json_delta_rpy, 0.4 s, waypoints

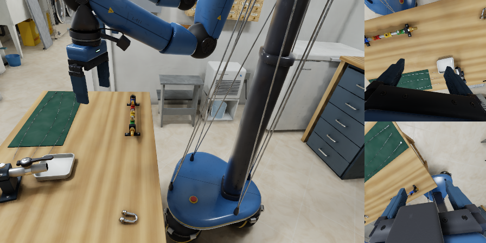R 544 89 255, 0 0 -100, 0 -100 0, 94. L 396 455 197, 0 0 -100, 0 100 0, 94. Base. Camera 77 924 471, 13 -82 -55, -97 -22 10

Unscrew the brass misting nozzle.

{"right": {"position": {"x": -2.8, "y": -3.7, "z": 1.9}, "rotation": {"roll": 0.2, "pitch": -0.2, "yaw": 0.0}}, "left": {"position": {"x": -2.7, "y": -3.6, "z": 2.9}, "rotation": {"roll": 0.2, "pitch": -0.2, "yaw": 0.0}}, "base": {"forward": -0.5, "left": 0.9, "turn_left": -0.3}}
